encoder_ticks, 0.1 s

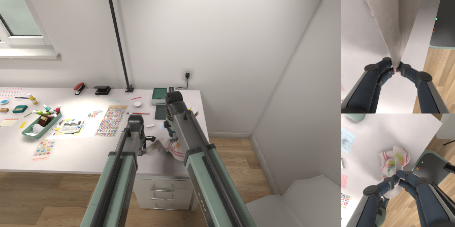R joints -19 98 124 0 -98 167, 559 7 941, 0 0 -100, -85 -53 0, 0, tips 0 -7 147, 12 5 147, -12 5 148. L joints 1 84 94 0 -84 -1, 560 178 805, 0 0 -100, -100 0 0, 0, tips 0 3 145, 12 -4 146, -12 -3 147. Torso joints 597. Camera 44 3 1574, 74 2 -67, 3 -100 0
1832,3167,124,2051,931,3945,0,0,-7,147,12,5,147,-12,5,148,2059,2999,94,2050,1095,2038,0,0,3,145,12,-4,146,-12,-3,147,597

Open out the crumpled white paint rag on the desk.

1833,3169,124,2049,929,3945,0,0,6,140,12,-5,143,-12,-5,143,2060,2997,94,2047,1097,2037,1,0,-29,122,12,22,130,-12,24,130,597
